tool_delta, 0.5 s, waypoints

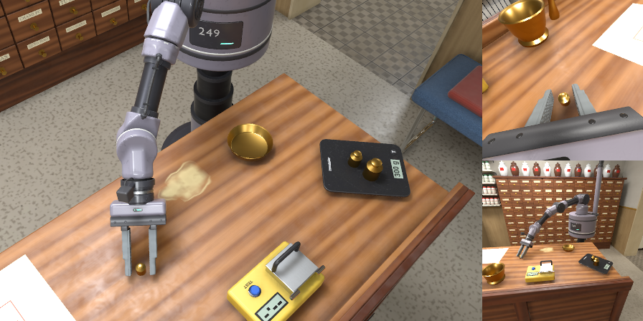R -132 953 444, 7 68 -73, -100 0 -9, 38. Camera 1835, 7 79 61, 100 -8 0

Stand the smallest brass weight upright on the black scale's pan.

R508500492500500500472
